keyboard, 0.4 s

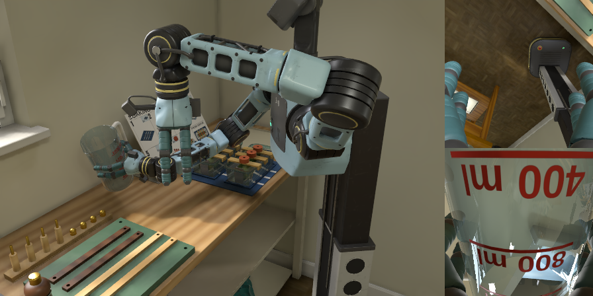R -397 623 1327, -92 -4 38, -37 37 -85, 112, tips 19 -60 130, 19 67 129, -19 68 129, -19 -63 131. L -93 359 739, 0 100 0, -9 0 100, 112, tips 19 66 131, 19 -66 131, -19 -66 131, -19 66 131. Base. Camera 824, -1 41 91, 100 2 0

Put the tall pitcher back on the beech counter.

R> a30 f36 w67 k11 e6 j6 x15
